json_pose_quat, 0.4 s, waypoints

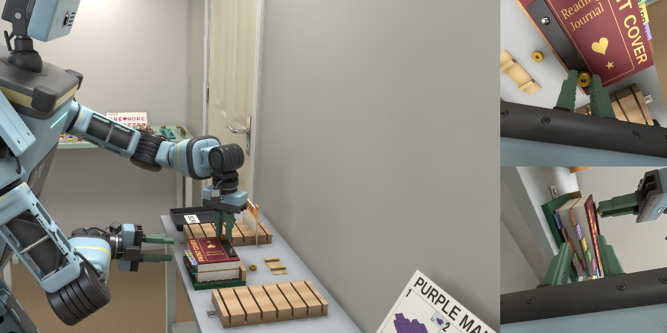R 387 81 60, 98 15 -14, 14 3 99, 36. L 533 111 91, 0 0 -100, -82 57 0, 19. Base. Camera 411 -1245 665, 13 95 -27, 99 -12 4
{"right": {"position": [0.387, 0.081, 0.060], "rotation": [0.428, 0.490, 0.575, 0.497], "gripper": 0.036}, "left": {"position": [0.533, 0.111, 0.091], "rotation": [0.001, 0.466, -0.885, -0.002], "gripper": 0.019}, "base": [0.000, 0.000, 0.000]}

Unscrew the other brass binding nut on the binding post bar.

{"right": {"position": [0.387, 0.081, 0.061]}, "left": {"rotation": [0.001, 0.731, -0.682, -0.002], "gripper": 0.030}}
